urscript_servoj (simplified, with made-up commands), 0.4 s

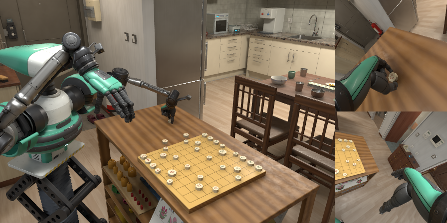R joints 120 46 -64 100 -97 107 -129, 466 -171 428, 0 0 -100, 100 0 0, 96, tips 15 -12 123, 21 106 124, 4 106 125, -13 107 122, -28 104 102. L joints 75 91 -85 88 62 -96 129, 323 652 16, 1 0 -100, 64 -77 1, 19, tips 15 -23 124, 15 -71 125, 6 -44 74, -10 -40 66, -21 -39 59. Torso joints 254. Base. Camera 892 -798 751, -35 85 -40, 93 37 -2
right: servoj([2.1010, 0.7956, -1.1224, 1.7379, -1.6884, 1.8749, -2.2550])
right: rq_move(0)
right: set_thumb([0.015, -0.012, 0.123])
right: set_index([0.021, 0.106, 0.124])
right: set_middle([0.004, 0.106, 0.125])
right: set_ring([-0.013, 0.107, 0.122])
right: set_little([-0.028, 0.104, 0.102])
left: servoj([1.3076, 1.5946, -1.4891, 1.5361, 1.0824, -1.6707, 2.2574])
left: rq_move(204)
left: set_thumb([0.015, -0.023, 0.124])
left: set_index([0.015, -0.071, 0.125])
left: set_middle([0.006, -0.044, 0.074])
left: set_ring([-0.010, -0.040, 0.066])
left: set_little([-0.021, -0.039, 0.059])
set_torso([0.254])
set_base([0.000, 0.000, 0.0000])

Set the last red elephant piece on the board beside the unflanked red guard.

left: servoj([1.3121, 1.6021, -1.4815, 1.5460, 1.0820, -1.6820, 2.2541])
left: rq_move(225)
left: set_thumb([0.015, -0.028, 0.124])
left: set_index([0.015, -0.066, 0.125])
set_base([0.000, 0.000, 0.0001])
